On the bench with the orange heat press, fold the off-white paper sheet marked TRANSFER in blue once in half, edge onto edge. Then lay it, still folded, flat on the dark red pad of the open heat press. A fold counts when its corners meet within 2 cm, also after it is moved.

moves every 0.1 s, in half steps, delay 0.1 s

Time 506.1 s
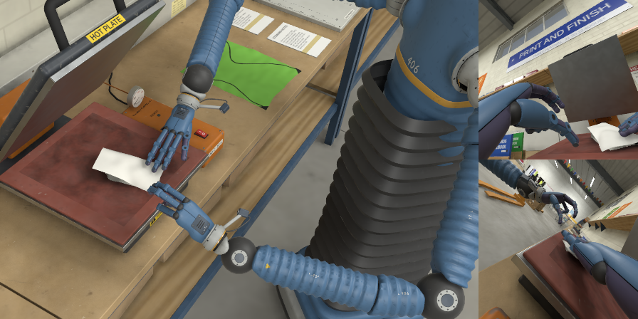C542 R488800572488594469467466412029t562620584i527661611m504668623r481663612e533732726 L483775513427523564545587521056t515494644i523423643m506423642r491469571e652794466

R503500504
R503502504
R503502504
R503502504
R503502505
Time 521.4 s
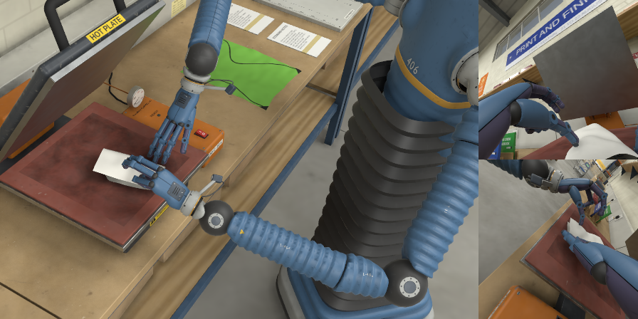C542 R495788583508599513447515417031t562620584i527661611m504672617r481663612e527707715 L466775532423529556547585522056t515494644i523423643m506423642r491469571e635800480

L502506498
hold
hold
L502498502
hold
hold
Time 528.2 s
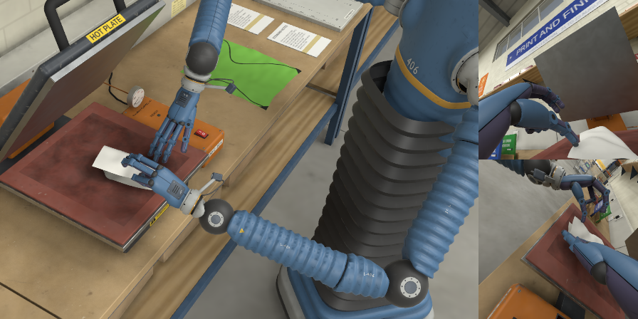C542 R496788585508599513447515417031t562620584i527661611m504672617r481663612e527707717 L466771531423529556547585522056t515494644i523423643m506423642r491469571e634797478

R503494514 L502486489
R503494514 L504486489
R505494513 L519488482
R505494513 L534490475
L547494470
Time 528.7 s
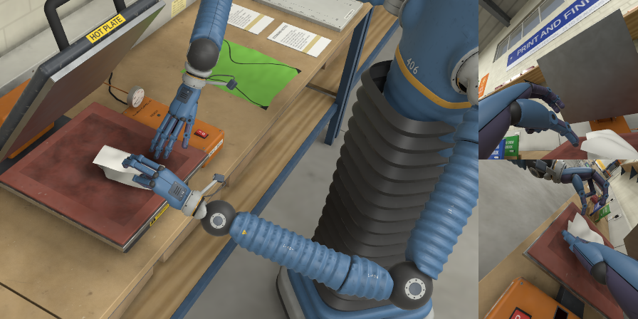C542 R496787588508599513447515417031t562620584i527661611m504672617r481663612e528707720 L469769526422529556547585522056t515494644i523423643m506423642r491469571e637795473

L553500469
L552508465502502502500e546502486
L546518464503508504500e540500487
L538526459504512507500e532494485
L530536459504514509500
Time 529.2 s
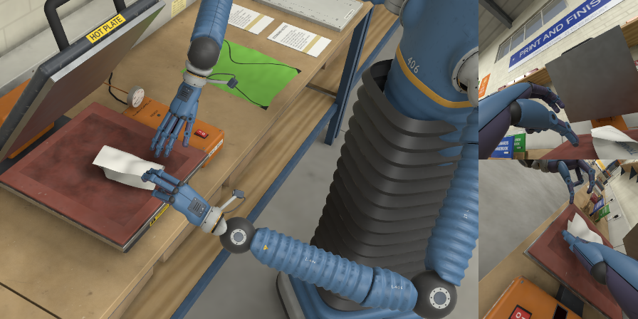C542 R496787588508599513447515417031t562620584i527661611m504672617r481663612e528707720 L481773516425526560546586521056t515494644i523423643m506423642r491469571e650795468

L519522474503510505500
R501496504
hold
hold
hold
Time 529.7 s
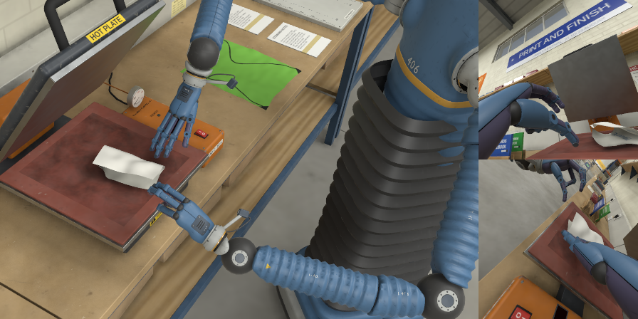C542 R496787588508599513447515417031t562620584i527661611m504672617r481663612e528707720 L484776513427523564545587520056t515494644i523423643m506423642r491469571e652794466

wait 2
R502496502
hold
L501496504
hold
L500496502
R502498500 L491484514
R501500494 L471462539497500496500
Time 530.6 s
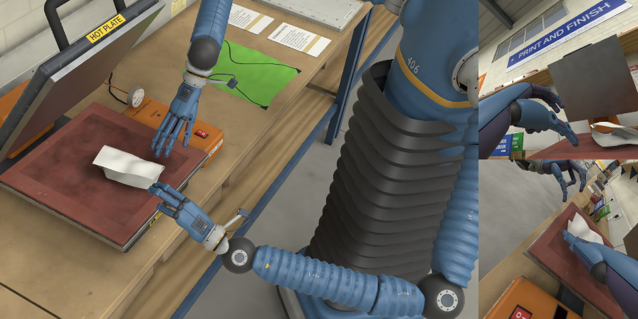C542 R496787588508599513447515417031t562620584i527661611m504672617r481663612e528707720 L483776513427523564545587520056t515494644i523423643m506423642r491469571e651794467

R499500488 L457450558494498493500
R499498488 L453450561494498493500
R499498488 L457464556497500495500
R499500488 L459478547
R499500488 L460492543
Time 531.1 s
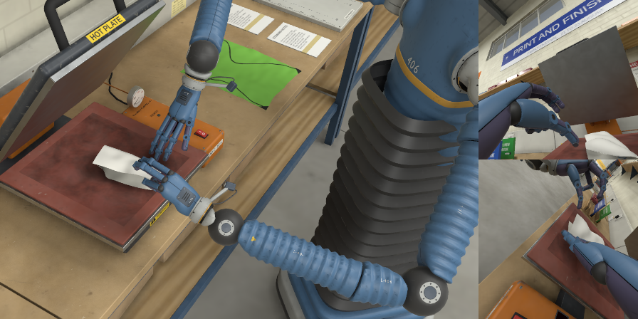C542 R496788585508599513447516417031t562620584i527661611m504672617r481663612e527707717 L473767525428528563549585518056t515494644i523423643m506423642r491469571e639789467

R499498488 L463498540
R500498490 L474504532
L489510517
L499514504
L502514502
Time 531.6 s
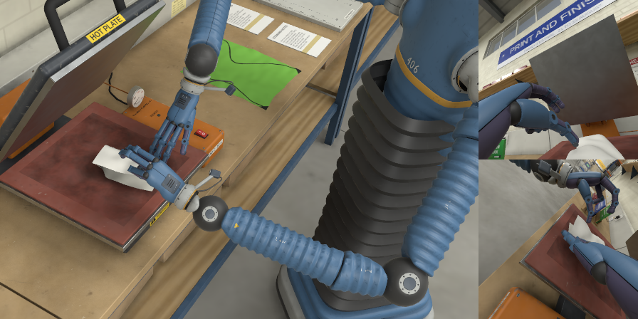C542 R495788582508599513447516417031t562620584i527661611m504672617r481663612e527708714 L465768534428529563549585518056t515494644i523423643m506423642r491469571e630790474

L502514500
L500514498
L500514498
L502512498
L502510498
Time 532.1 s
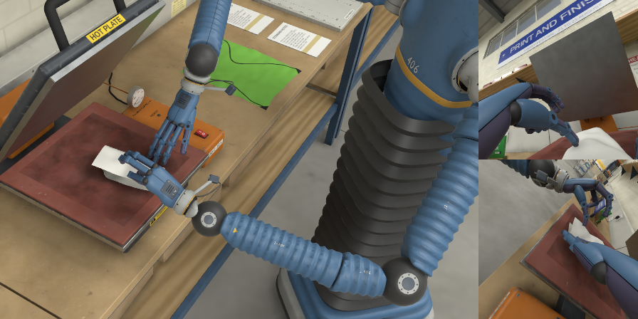C542 R495788582508599513447515417031t562620584i527661611m504672617r481663612e527708714 L464773533428529563549585518056t515494644i523423643m506423642r491469571e631792475

L502510498
L502510498
L502508498
L500506500
L500504502
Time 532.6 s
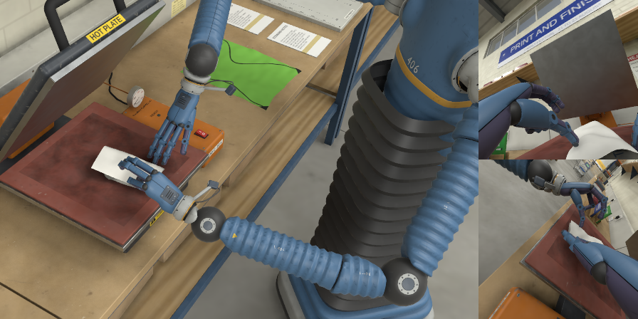C542 R495788582508599513447515417031t562620584i527661611m504672617r481663612e527708714 L464776532428529563549585518056t515494644i523423643m506423642r491469571e631793476

L502504502
L502504502
L503502504
R502496502 L503502505
L503500505
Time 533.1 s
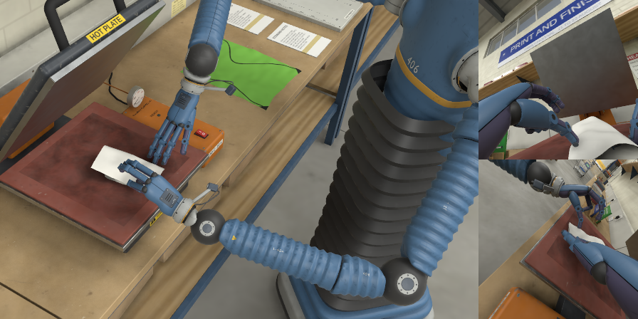C542 R495788582508599513447515417031t562620584i527661611m504672617r481663612e527708714 L464778532428529563549585518056t515494644i523423643m506423642r491469571e631794477

L504500507
L504496507
L504494509
L504494509
L504494509
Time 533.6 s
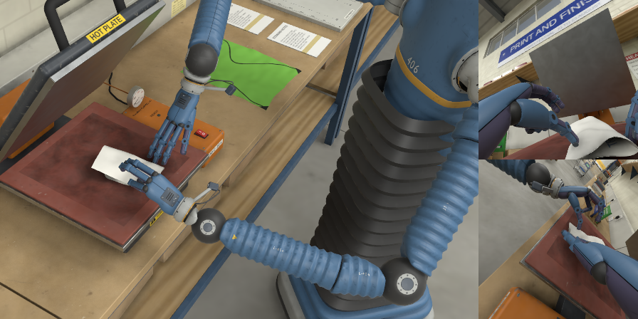C542 R495788582508599513447515417031t562620584i527661611m504672617r481663612e527708714 L465778534428529563549585518056t515494644i523423643m506423642r491469571e632795478

L504492509
L506492509
L506494509
L504492509
L504490509
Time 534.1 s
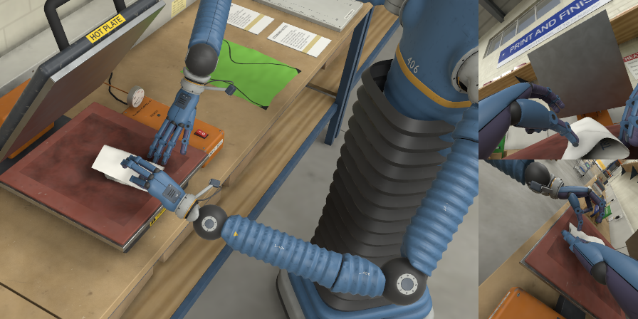C542 R495788582508599513447515417031t562620584i527661611m504672617r481663612e527708714 L465778536428529563549585518056t515494644i523423643m506423642r491469571e632796478

L504492509
L504494507
hold
hold
hold
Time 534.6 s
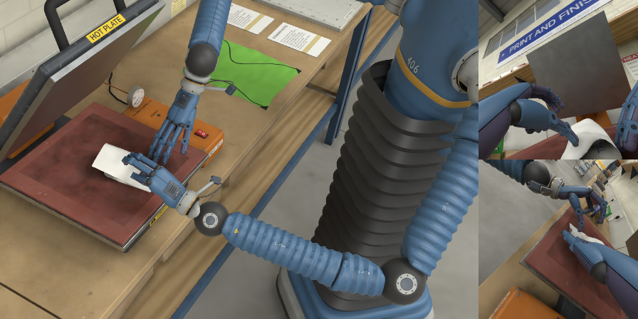C542 R495788582508599513447515417031t562620584i527661611m504672617r481663612e527708714 L466777538428529563549585518056t515494644i523423643m506423642r491469571e632796479

hold
hold
L504496499
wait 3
L502498502
L502502502
L502502502
L502502502
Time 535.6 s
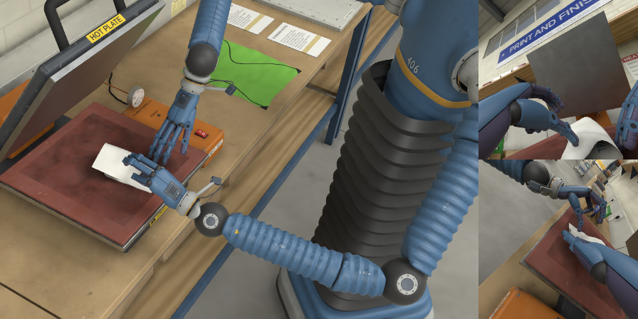C542 R495788582508599513447515417031t562620584i527661611m504672617r481663612e527708714 L466777538428529563549585518056t515494644i523423643m506423642r491469571e632796479

L503502504
L503502505
L503502505
L503502505t499501500
L503502505
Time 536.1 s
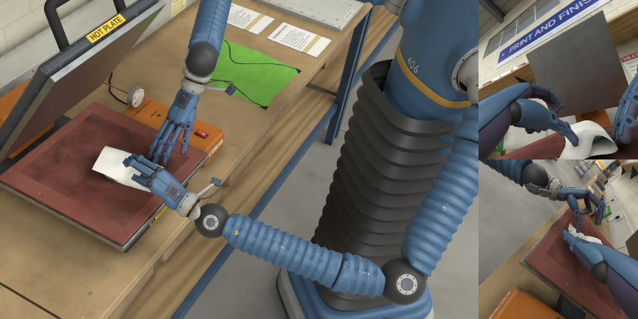C542 R495788582508599513447515417030t562620584i527661611m504671618r481663612e527708714 L466779538428529563549585518056t515493644i523423643m506423642r491469571e633797479

Rm500501499 L504500507
Rm501502499 L504498507
L504498507t500503499
L504498509t501504499
L502498510
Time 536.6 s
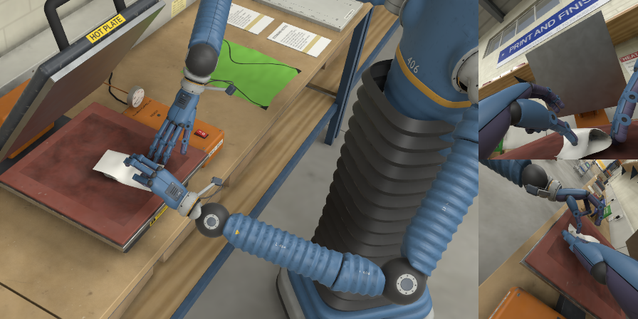C542 R495788582508599513446516417030t562620584i527661611m504671620r481663612e527708714 L467779540428529563549585518054t514492644i523423643m506423642r491469571e633798480

Rm501503496 Lt501505499
Rm501504495 Lt501506499
L503498504
Rm501505494
Rm501505494 Lt502506499
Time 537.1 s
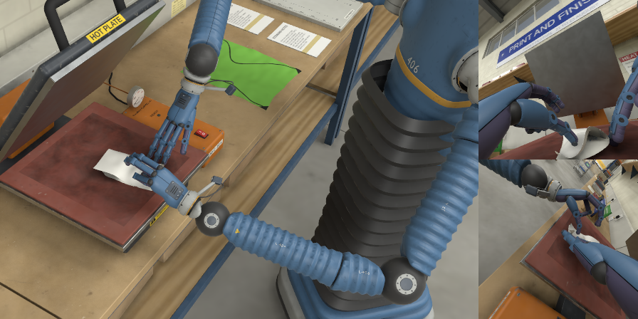C542 R495788583508599513446516417030t562620584i527661611m504670620r481663612e527708714 L467779540428529563549585518055t514493644i523423643m506423642r491469571e633798480

Rm501505494 Lt502506499
Rm501505494 Lt502506499
hold
Rm501504494
Lt501505499
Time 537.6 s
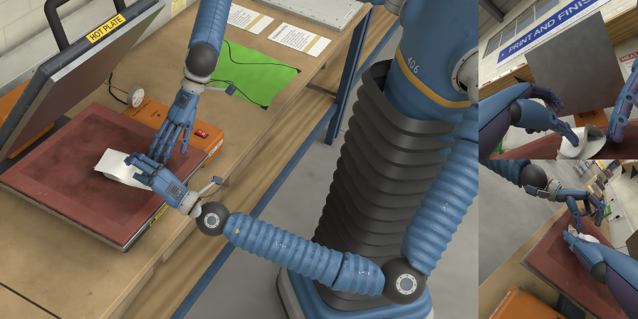C542 R495788583508599513446516417031t562620584i527661611m504673617r481663612e527708714 L467779540428529563549585518057t515495644i523423643m506423642r491469571e633798480

hold
hold
Rm501503497
Rm501501499 Lt500502499
Rm500497504 Lt499497500
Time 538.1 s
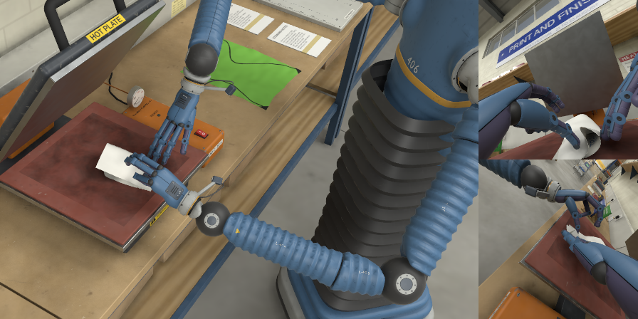C542 R495788582508599513446515417033t562620584i527661611m505676613r481663612e527708714 L467780541428529563549585518060t516498643i523423643m506423642r491469571e633798480

Rm499497504
Rm499498503 Lt499498500
hold
hold
hold
